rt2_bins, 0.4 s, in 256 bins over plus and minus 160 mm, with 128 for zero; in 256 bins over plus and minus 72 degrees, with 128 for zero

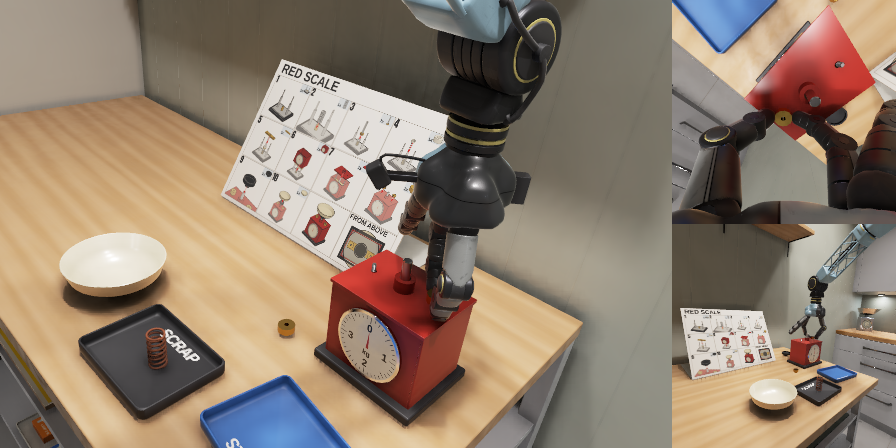R 603 -514 157, -1 0 -100, 95 31 0, 22, tips 0 -24 176, 30 124 158, 0 21 178, -30 124 157. Camera 72 -541 514, 84 25 -49, 34 -94 9

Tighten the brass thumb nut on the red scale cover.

0 128 127 128 128 128 62 250 128 140 124 128 117 136 128 111 121 128 119 134
